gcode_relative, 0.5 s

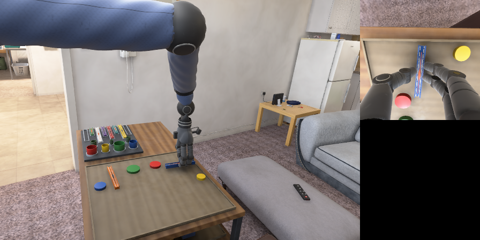R 825 -476 43, 0 0 -100, -63 -77 0, 14, tips 0 -19 176, 15 18 178, -15 17 178. Base. Camera -41 -923 616, 82 45 -35, 49 -87 5

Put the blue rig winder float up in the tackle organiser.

G91 G1 X28.2 Y83.2 Z14.8 A0.3 B0.6 C-15.6 S0.0
